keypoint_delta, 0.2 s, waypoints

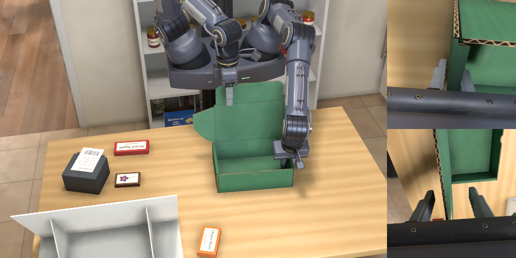R 61 945 1343, 0 100 -1, 6 -1 -100, 55. L 254 1195 1288, -2 95 31, -100 0 -6, 16. Base. Camera 1218, -3 62 78, 100 5 0

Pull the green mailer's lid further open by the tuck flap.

R501501499502499461497500541 L501514498499495515499495515
